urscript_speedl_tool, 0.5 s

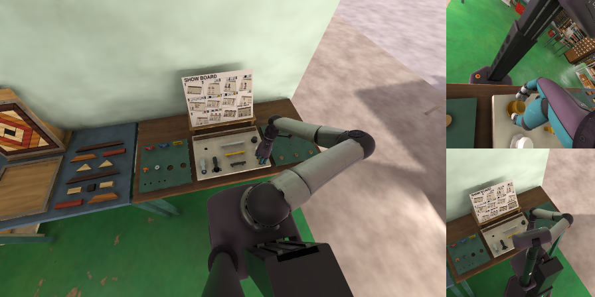R 237 823 400, 0 100 1, -40 1 -92, 34, tips 15 22 124, 23 71 126, 6 72 126, -10 40 66, -21 39 60. Base. Head -12 60. Camera 1752, 0 87 50, 100 0 0

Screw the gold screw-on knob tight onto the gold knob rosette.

speedl(in_tool([0.000, 0.001, -0.001, 0.00, 0.01, -0.41]), a=5)
rq_move(165)
set_thumb([0.000, 0.000, 0.000])
set_index([0.000, 0.000, 0.000])
set_middle([0.000, 0.000, 0.000])
set_ring([0.000, 0.000, 0.000])
set_little([0.000, 0.000, 0.000])
set_base([0.000, 0.000, 0.000])
set_head([0.00, 0.00])
